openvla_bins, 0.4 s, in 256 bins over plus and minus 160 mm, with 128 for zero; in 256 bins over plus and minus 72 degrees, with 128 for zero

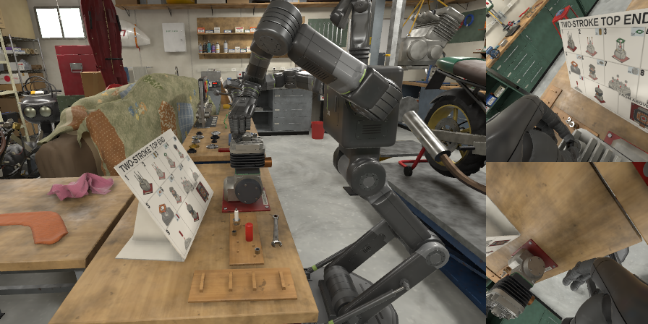R -9 -216 1343, 24 31 -92, 0 95 32, 66, tips 15 6 124, 24 87 125, 6 88 126, -10 40 66, -21 39 59. L -16 -80 991, 2 94 33, 45 -31 84, 0, tips 16 -37 123, 16 -55 125, 6 -43 72, -10 -40 63, -21 -39 57. Base. Camera 499, -2 -94 -33

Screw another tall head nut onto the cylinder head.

128 128 128 128 128 128 176 128 128 128 128 128 128 128 128 128 128 128 128 128 128 128 128 128 128 129 208 156 0 128 129 128 128 128 128 128 128 125 128 128 125 128 128 126 128 128 128
